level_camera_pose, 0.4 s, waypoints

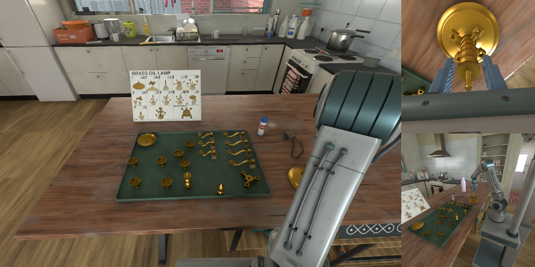R 460 504 446, 0 100 0, 72 0 -69, 41. Base. Camera 1543, 0 65 76, 100 0 0
R615626361500600500572500431041 B500500500

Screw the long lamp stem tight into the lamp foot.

R615626361500600500599500516041
